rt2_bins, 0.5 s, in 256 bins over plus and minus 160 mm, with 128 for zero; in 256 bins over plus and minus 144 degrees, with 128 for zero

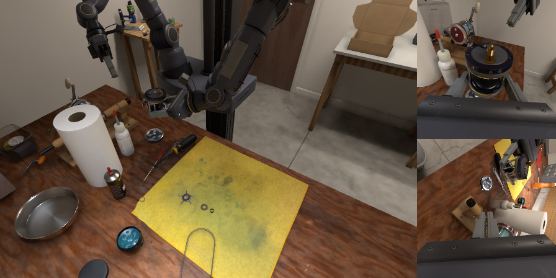R 454 -89 188, 26 66 -70, 37 60 70, 3. L 459 124 126, 30 -89 -34, -95 -32 0, 69. Base. Camera 898 632 594, -60 -41 -69, -56 83 0

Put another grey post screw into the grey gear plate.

0 108 180 142 146 148 114 241 128 128 128 128 128 128 117 128 128 128
